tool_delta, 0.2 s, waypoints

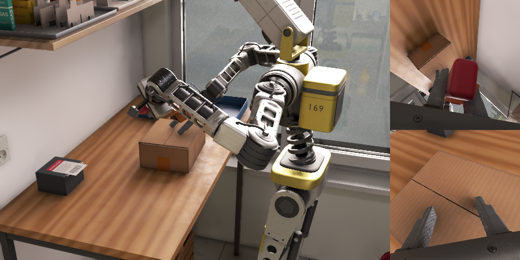R -69 753 1630, -69 62 -36, -46 0 89, 60. L -134 538 1293, -25 64 72, -48 -73 48, 22. Base. Camera 873, 0 42 91, 100 0 0

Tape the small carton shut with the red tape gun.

R492499504500497500500 L482537496494503518478 B499500500
